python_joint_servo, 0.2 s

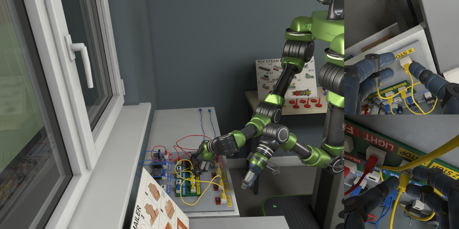R joints -48 43 52 117 94 115, 648 169 58, 52 -6 -85, -38 88 -30, 11, tips 0 -12 146, 12 22 147, -12 11 144. L joints 16 -10 140 159 80 44, 448 353 105, 38 0 -93, 48 85 19, 18, tips 0 18 146, 12 -17 147, -12 -17 146. Torso joints 491. Base. Camera 652 1267 877, 6 -90 -44, -100 -3 -8
right.servo_j([-0.832, 0.753, 0.909, 2.047, 1.634, 2.015])
right.gripper.move(0.011)
right.move_thumb(0.000, -0.012, 0.146)
right.move_index(0.012, 0.022, 0.147)
right.move_middle(-0.012, 0.011, 0.144)
left.servo_j([0.281, -0.176, 2.450, 2.769, 1.391, 0.761])
left.gripper.move(0.018)
left.move_thumb(0.000, 0.018, 0.146)
left.move_index(0.012, -0.017, 0.147)
left.move_middle(-0.012, -0.017, 0.146)
torso.move(0.491)
base.move(0.000, 0.000, 0.000)

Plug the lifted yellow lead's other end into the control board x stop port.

right.servo_j([-0.833, 0.755, 0.885, 2.048, 1.624, 2.035])
right.gripper.move(0.000)
right.move_thumb(0.000, 0.006, 0.137)
right.move_index(0.012, 0.023, 0.147)
right.move_middle(-0.012, -0.012, 0.132)
left.move_index(0.012, -0.018, 0.147)
